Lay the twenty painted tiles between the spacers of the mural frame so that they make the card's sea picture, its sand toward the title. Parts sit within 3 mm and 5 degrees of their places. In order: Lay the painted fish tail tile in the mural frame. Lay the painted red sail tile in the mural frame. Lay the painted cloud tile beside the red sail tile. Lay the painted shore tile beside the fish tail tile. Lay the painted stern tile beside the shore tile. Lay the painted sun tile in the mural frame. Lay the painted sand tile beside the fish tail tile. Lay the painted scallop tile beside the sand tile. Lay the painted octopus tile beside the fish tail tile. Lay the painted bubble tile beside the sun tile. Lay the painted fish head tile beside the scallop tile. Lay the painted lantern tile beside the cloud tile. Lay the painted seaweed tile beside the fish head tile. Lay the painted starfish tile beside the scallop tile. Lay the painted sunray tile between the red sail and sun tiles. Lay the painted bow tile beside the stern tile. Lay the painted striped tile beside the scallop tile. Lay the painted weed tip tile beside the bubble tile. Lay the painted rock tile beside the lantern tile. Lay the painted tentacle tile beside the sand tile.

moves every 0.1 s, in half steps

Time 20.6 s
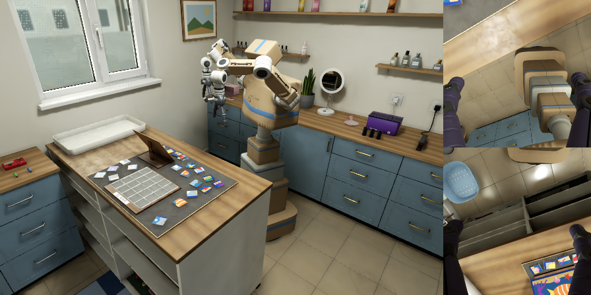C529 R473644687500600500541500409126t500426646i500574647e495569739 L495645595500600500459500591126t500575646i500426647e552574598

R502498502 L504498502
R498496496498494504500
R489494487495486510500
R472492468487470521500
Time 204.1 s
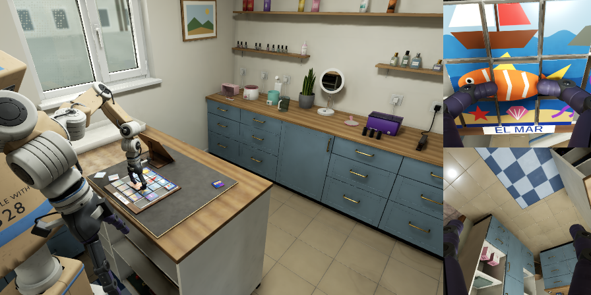C529 R452610335528596506479500598126t500426646i500574647e395551293 L395704516500600500575500434042t500530631i500471631e363591529

L498508498
L498506498t500489496i500517494
Lt500500499i500501500
Lt500503500i500498500
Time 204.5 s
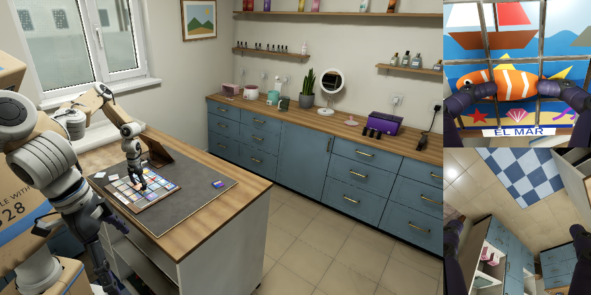C529 R452610335528596506479500598126t500426646i500574647e395551293 L395705516500600500575500434043t500530631i500471632e364592529

Lt500505500i500496501
hold
Lt500502500i500498500
L496500500
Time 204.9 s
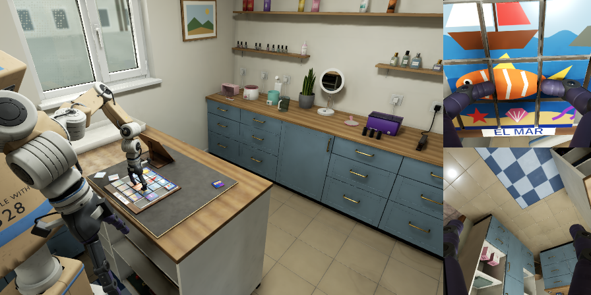C529 R452610335528596506479500598126t500426646i500574647e395551293 L395705516500600500575500434050t500534631i500467632e364592529

L496494500e486498499
L492488502500492500500t500501502i500498502e476496498
L480484507502480498500
L459480517504458498500
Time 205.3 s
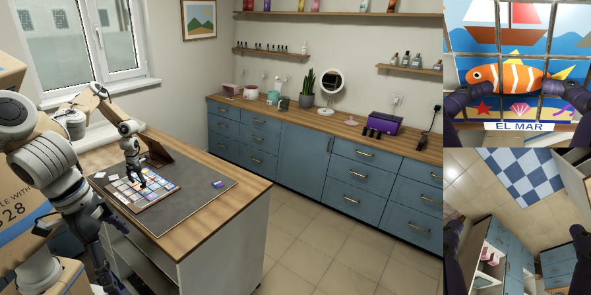C529 R452610335528596506479500598126t500426646i500574647e395551293 L392701518501600501582500443053t500535633i500466634e359591529

L432480530506432498500
L416486537508416498500e412474475
L410490542508408498500e412482469
L412496542508408499500e430486470
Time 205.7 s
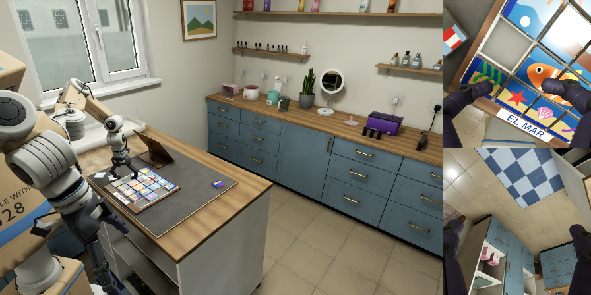C529 R452610335528596506479500598126t500426646i500574647e395551293 L375698526500600506600500502053t500535633i500465634e342587524

L412500540508410501500e446488473
L412502542508408503500e452490475
L412502542508408503500
L412502540506408506500e485486489
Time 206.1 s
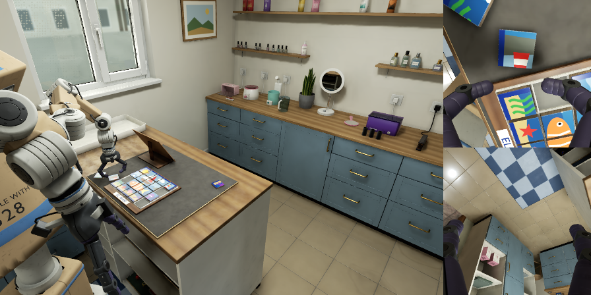C529 R452610335528596506479500598126t500426646i500574647e395551293 L356698536492599509576500565053t500535633i500465634e332586518

L412500542506408508500e492486493
L413504544506408508500
L412510542504408508500
L426516535502424508500
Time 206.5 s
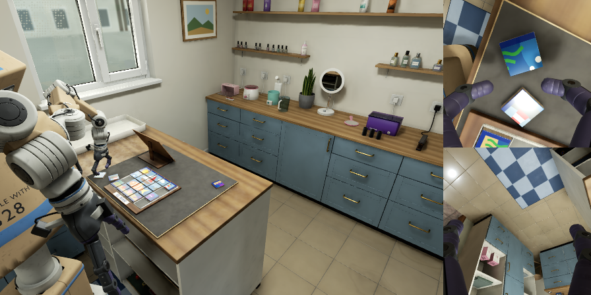C529 R452610335528596506479500598126t500426646i500574647e395551294 L337699545482598503518500598053t500535633i500465634e330587517

L449518523500448506500
L473514510500472504500
L488508503500488502500
hold
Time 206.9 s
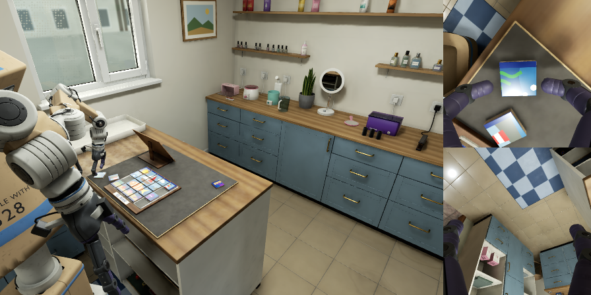C529 R452610335528596506479500598126t500426646i500574647e395551293 L332702547479598499499501600053t500535633i500465634e330591518

hold
hold
L498514500
L500528500
L500530500
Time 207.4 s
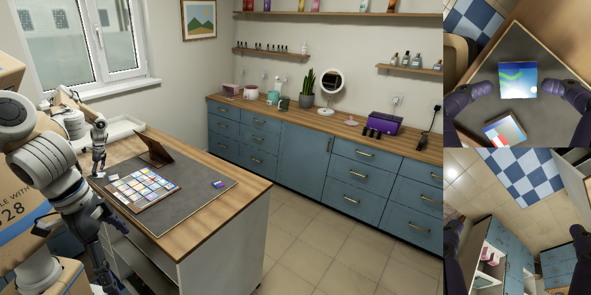C529 R452610335528596506479500598126t500426646i500574647e395551294 L333704547479598499499501600053t500535633i500465634e331593519

L498524500502500500500
L498518498
L498514498t500494497i500505497
hold
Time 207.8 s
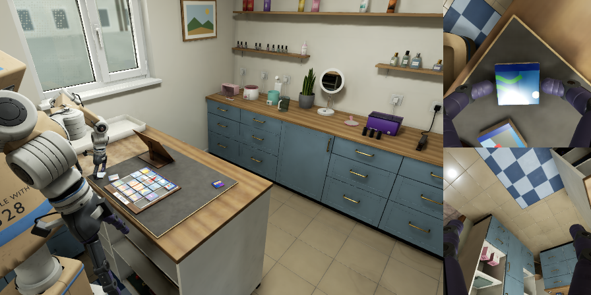C529 R452610335528596506479500598126t500426646i500574647e395551293 L333708547479598500499500600051t500534632i500466633e332596519

Li500505497
Lt500500501i500504499
Lt500500501i500504499
L498500498t500498499i500505498
L498496500t500497498
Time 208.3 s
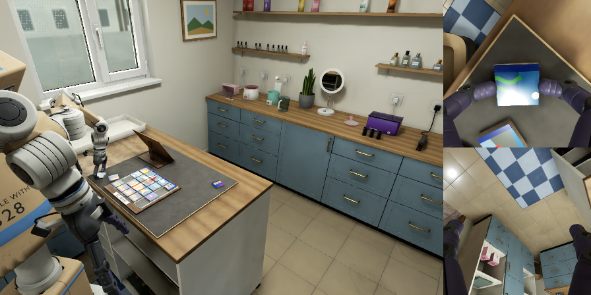C529 R452610335528596506479500598126t500426646i500574647e395551293 L333708547479598500499500600044t500531631i500470631e332596519

L498488500
L500480498500502500500t500495498i500506499
L512474493500508500500t500494498i500507498
L529472488500516500500i500508498e500468498
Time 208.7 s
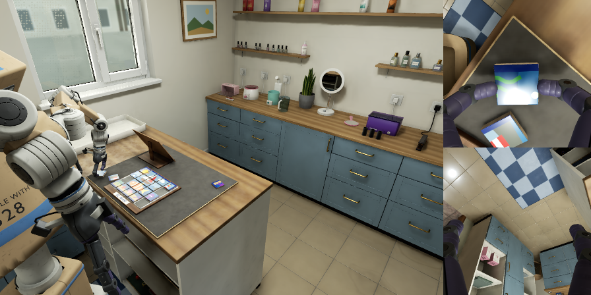C529 R452610335528596506479500598126t500426646i500574647e395551293 L334704547479598501502500600043t500530630i500471631e331592519

L561476478500530500500t500494498i500510497e512472505
L588478472500546500500t500493498i500511497e529476514
L602484468500552500500i500512496
L602490468500552500500t500492497
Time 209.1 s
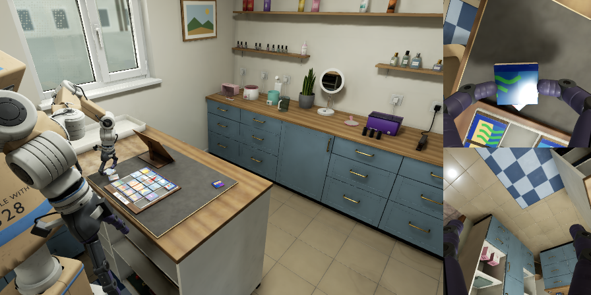C529 R452610335528596506479500598126t500426646i500574647e395551293 L351699542480598507531500595043t500530630i500471631e337588521

L602498468500554500500t500491497i500513495
L596508468498550500500e558508522
L571516476498536498500t500490496i500515494
L543518485500524498500
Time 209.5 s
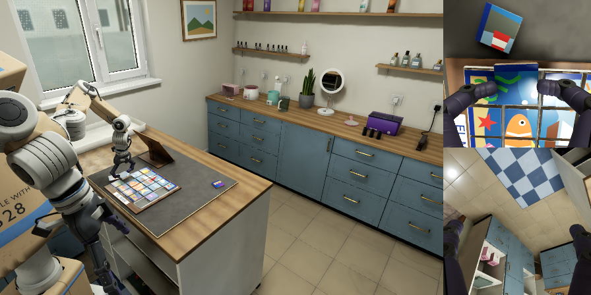C529 R453611335528596506479500598126t500426646i500574647e395551294 L372700536483598513562500578043t500530631i500471631e349589526

L518512493t500489495i500517493
hold
L498502498500500500500t500488495i500518492
hold
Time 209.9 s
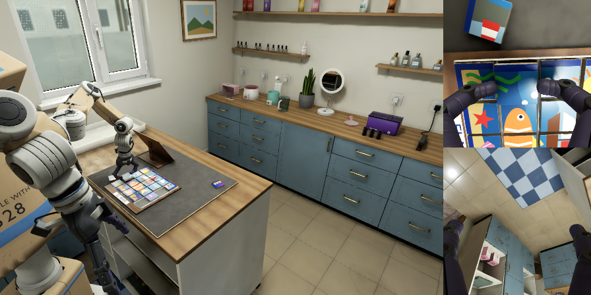C529 R452610335528596506479500598126t500426646i500574647e395551293 L374701535484598514566500575043t500530631i500471631e352590527

Lt500487494i500520491
hold
L498508500500502500500t500486494i500522491
L500514502
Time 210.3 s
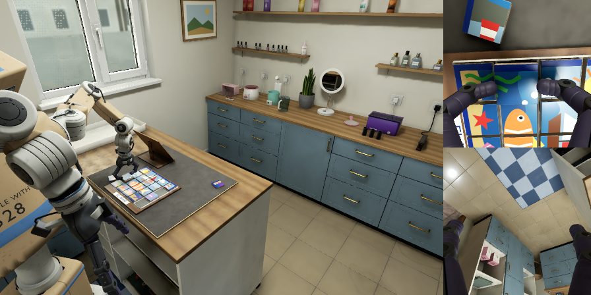C529 R452610335528596506479500598126t500426646i500574647e395551294 L374702535484598514567500575042t500530631i500471631e352591527

L500514502500502498500t500485493i500523489
L498512500
L496510498t500484492i500525488
L498508498t500487495i500520492
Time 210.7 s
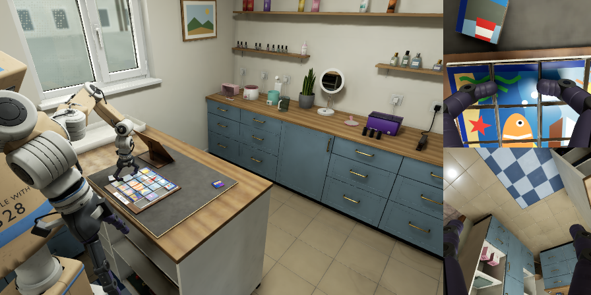C529 R452610335528596506479500598126t500426646i500574647e395551294 L374704535485598514567500574042t500530631i500471631e354592528

Lt500496499i500507498
Lt500501500i500499500
Lt500504500i500497500
Lt500504500i500496501
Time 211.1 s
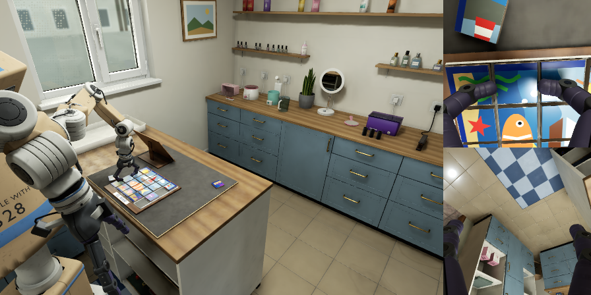C529 R452610335528596506479500598126t500426646i500574647e395551294 L375704535485598514567500574046t500532631i500469632e354592528

Li500497500
L498500498
L498496498
L494492500500502500500t500501502i500498502
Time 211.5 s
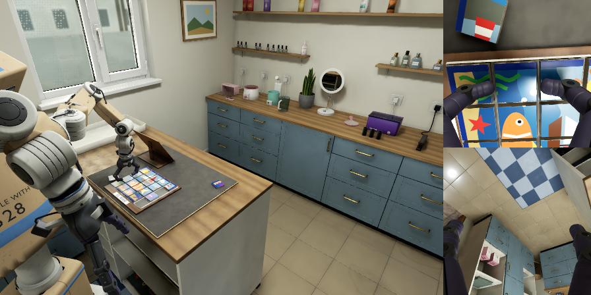C529 R452610335528596506479500598126t500426646i500574647e395551294 L375704535485598514567500574050t500534631i500467632e354592528

L480486503500508500500
L460482508500516500500
L427484519500532500500e428470474
L400490528500546500500e414466463
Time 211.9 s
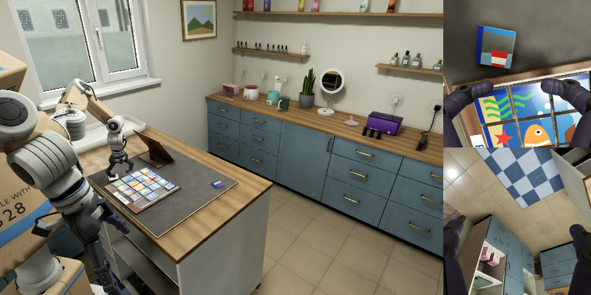C529 R452610335528596506479500598126t500426646i500574647e395551293 L363700539487598516579500561053t500535633i500465634e344587524

L415502523502538500500e434476468
L445512515502526500500
L476512505
L492506501500504500500
